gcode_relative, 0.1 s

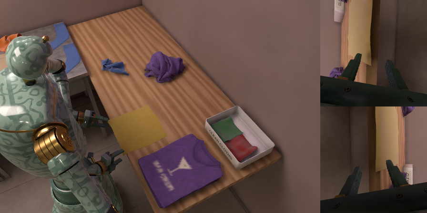R 277 -121 799, 83 36 -43, 39 19 90, 53. L 276 125 799, 82 -37 -44, -40 18 -90, 52. Base. Camera 191 -825 1984, 27 58 -77, 89 -46 -3

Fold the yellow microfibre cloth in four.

T1 G91 G1 X6.8 Y3.5 Z0.1 A0.0 B-0.1 C0.0 S50.4
T2 G91 G1 X6.8 Y-1.5 Z0.7
